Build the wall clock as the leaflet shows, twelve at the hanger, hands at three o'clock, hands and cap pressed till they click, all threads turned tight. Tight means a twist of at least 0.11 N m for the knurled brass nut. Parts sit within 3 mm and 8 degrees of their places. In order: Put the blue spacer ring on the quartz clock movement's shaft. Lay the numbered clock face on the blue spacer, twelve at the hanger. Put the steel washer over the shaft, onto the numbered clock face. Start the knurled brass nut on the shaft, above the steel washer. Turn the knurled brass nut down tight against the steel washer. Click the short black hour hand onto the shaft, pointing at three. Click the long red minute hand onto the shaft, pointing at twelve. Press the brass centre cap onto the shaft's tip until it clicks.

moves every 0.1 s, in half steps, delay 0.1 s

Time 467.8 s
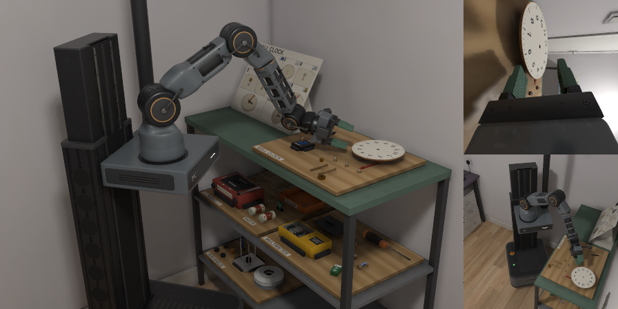C523 R589668682590529466527404490055e499584683

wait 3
R513510491
R527518484
R533518484
R531512488
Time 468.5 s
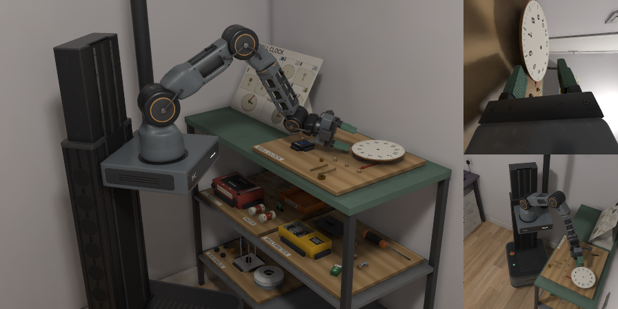C523 R592670680590529466527404490055e501586682

R518506493
R506502498
hold
R500500500502500500460
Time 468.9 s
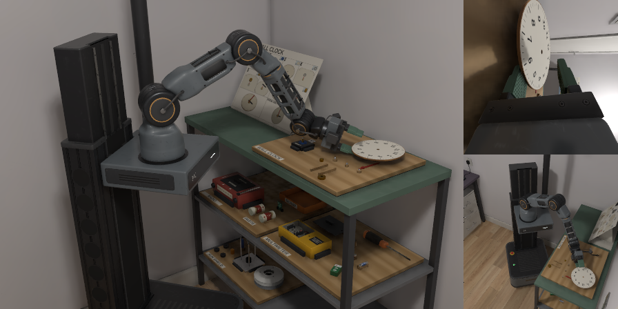C523 R596671678590529466527404490055e503589681

R500500500502500500460
R498500500500500500460
hold
R500500500
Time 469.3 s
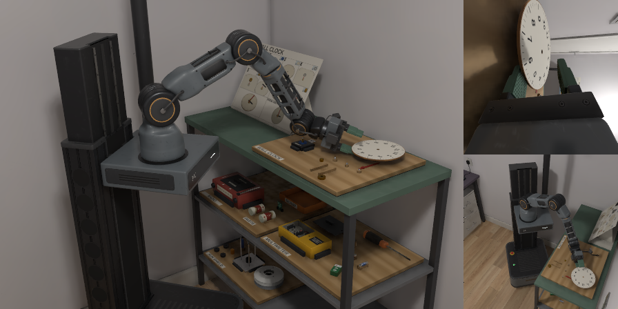C523 R596672678590529466527404489053e503589681

R500500500500500500460
R500500500500500500461
hold
hold
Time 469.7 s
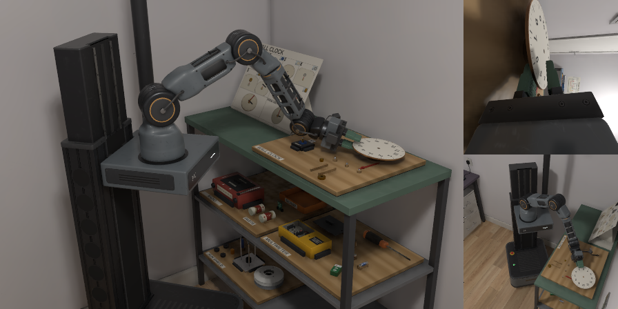C523 R596672678590529466527404489012e503589681

hold
hold
hold
R500504500
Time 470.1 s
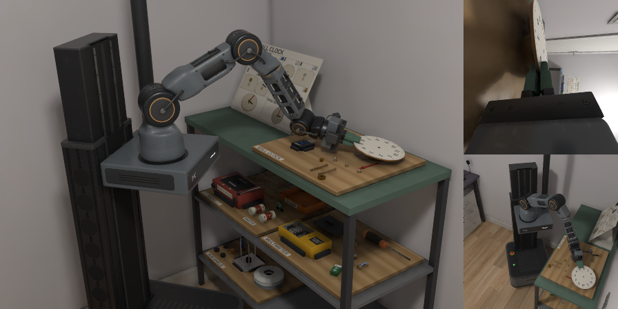C523 R597671678590528466526404490005e503589681

R500500500500500500500
R500496500498500496500
hold
R498500500500500500500
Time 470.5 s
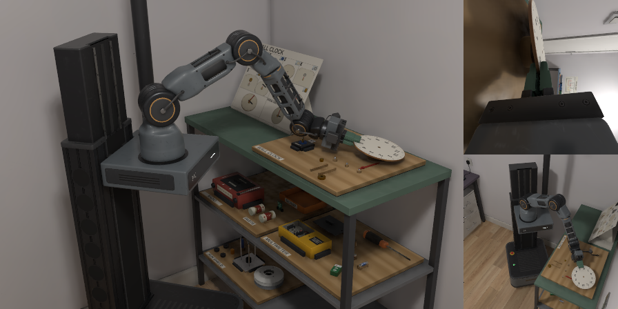C523 R597670678591525466523403491004e503590681

hold
hold
R494480500500496500500
R486462503500490500500
R462458505502476498500
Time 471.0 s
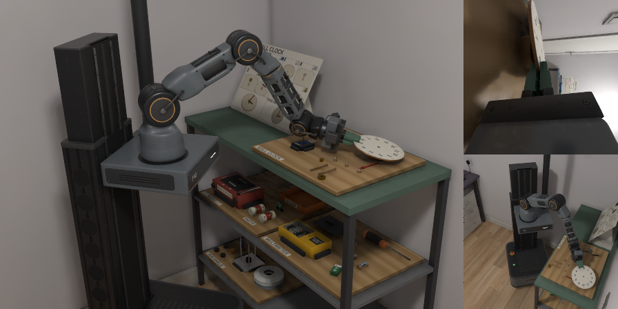C523 R596669678591525467523403492004e503588681

R438468508502460494500
R423478511501446492500
R415488516503436492500
R411494518503432492500
